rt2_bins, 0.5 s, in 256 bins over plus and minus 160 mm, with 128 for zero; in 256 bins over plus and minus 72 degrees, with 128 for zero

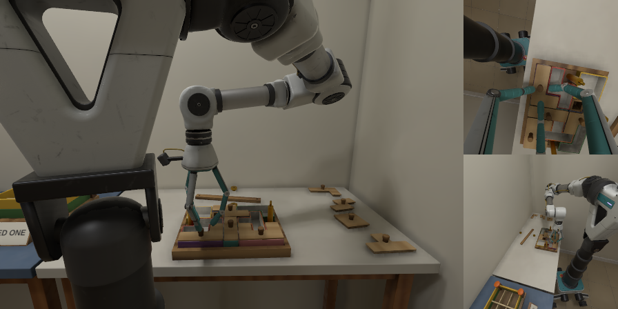R 213 -163 82, 1 0 -100, 81 -59 1, 34, tips 0 -21 199, 23 13 199, -20 12 200. Base. Camera -301 -80 382, 93 -29 -24, -30 -95 -1

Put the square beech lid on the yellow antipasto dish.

0 160 36 157 128 128 123 210 128 127 129 127 127 128 129 127 128 128 128 128
